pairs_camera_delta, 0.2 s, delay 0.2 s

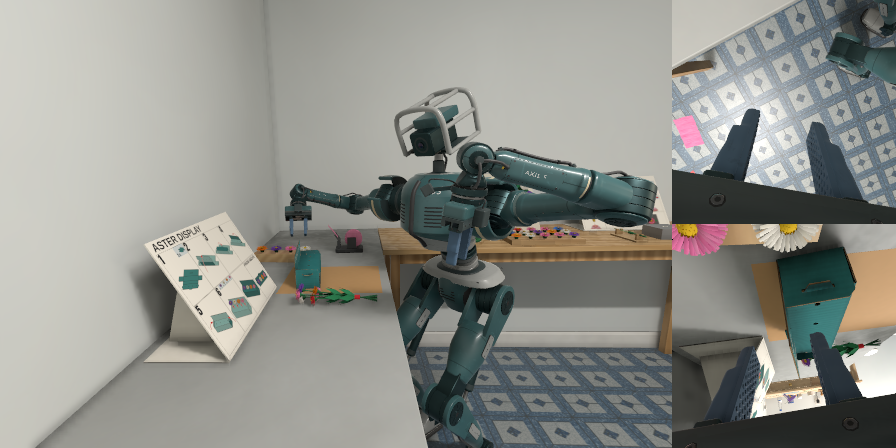R -152 36 1352, 7 84 -54, 100 -3 8, 43. L 261 69 718, -6 95 30, 69 -18 70, 40. Base. Camera 416, -4 -98 -19

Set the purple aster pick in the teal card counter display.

R: position x=-31 y=-33 z=+19 rotation rx=+11.4 ry=-23.1 rz=+5.0 grip=+19 | L: position x=+0 y=+0 z=+0 rotation rx=+0.1 ry=+0.0 rz=-0.1 | base forward=+0 left=+0 turn_left=+0.0
